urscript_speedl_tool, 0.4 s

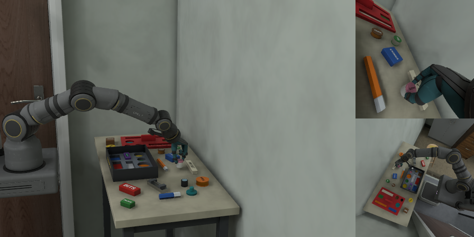R 17 662 1701, 0 100 -1, 71 0 70, 13, tips 13 22 105, 13 58 105, 5 37 58. Base. Camera 703, 0 28 96, 100 -1 0

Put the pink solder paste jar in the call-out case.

speedl(in_tool([0.087, -0.157, -0.108, 0.18, -0.01, -0.45]), a=5)
rq_move(255)
set_thumb([0.000, 0.000, 0.000])
set_index([0.000, 0.000, 0.000])
set_middle([0.000, 0.000, -0.007])
set_base([0.000, 0.000, 0.000])
